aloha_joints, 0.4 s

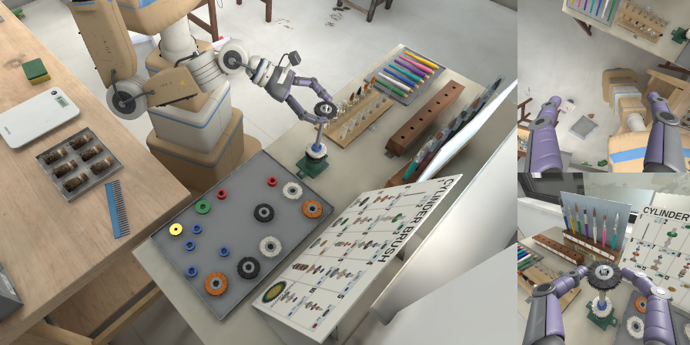R joints 15 21 -19 113 -3 -56 119, 560 -245 233, 91 9 -40, 10 -100 0, 51, tips 0 -33 146, 0 34 146. L joints 148 -1 -146 66 -78 73 -137, 421 214 479, 0 0 -100, 0 -100 0, 126, tips 0 75 146, 0 -74 147. Torso joints 575. Base. Camera 622 -822 804, -20 51 -83, 93 37 1
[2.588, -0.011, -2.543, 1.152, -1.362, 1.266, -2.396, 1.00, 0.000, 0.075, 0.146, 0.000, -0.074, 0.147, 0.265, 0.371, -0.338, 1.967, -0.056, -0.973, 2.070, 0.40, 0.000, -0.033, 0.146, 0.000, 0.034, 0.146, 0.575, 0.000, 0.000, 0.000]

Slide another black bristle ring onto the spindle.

[2.588, -0.012, -2.544, 1.151, -1.362, 1.267, -2.396, 1.00, 0.000, 0.075, 0.146, 0.000, -0.074, 0.147, 0.193, 0.359, -0.407, 1.818, 0.094, -0.765, 1.978, 0.28, 0.000, -0.024, 0.144, 0.000, 0.021, 0.144, 0.575, 0.000, 0.000, 0.000]
